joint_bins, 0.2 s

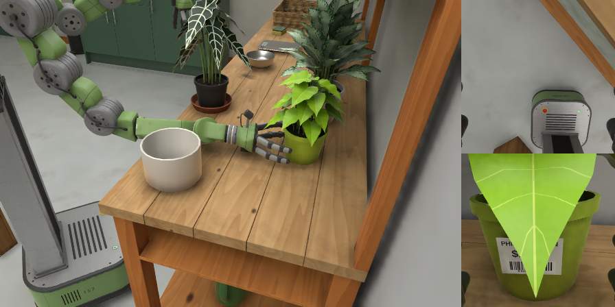R joints 31 14 13 63 -38 -5 131, 677 -574 47, 83 -56 -6, -56 -83 0, 126, tips 18 -75 146, 18 73 147, -18 74 146, -18 -74 147. L joints -1 46 59 9 119 149 -151, 653 190 194, 0 0 -100, 0 -100 0, 126, tips 18 74 147, 18 -74 147, -18 -74 147, -18 74 147. Torso joints 692. Camera 118 -1273 610, 38 73 -57, 89 -46 2

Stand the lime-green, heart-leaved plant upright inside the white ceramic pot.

129 159 90 133 106 131 149 255 128 128 128 128 128 128 128 128 128 128 128 128 128 128 128 128 128 128 128 255 128 128 128 128 128 128 128 128 128 128 128 128 128
